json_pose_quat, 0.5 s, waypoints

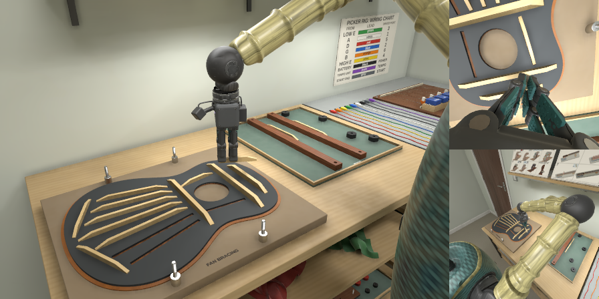R 642 18 95, 0 -1 -100, 78 -62 1, 6. Base. Camera 63 554 501, 66 -60 -45, -68 -73 -2
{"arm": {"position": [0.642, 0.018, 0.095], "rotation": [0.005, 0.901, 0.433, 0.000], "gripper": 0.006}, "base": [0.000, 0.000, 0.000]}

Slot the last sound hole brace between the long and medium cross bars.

{"arm": {"position": [0.574, 0.114, 0.087], "rotation": [0.002, 0.820, 0.573, 0.000], "gripper": 0.000}}
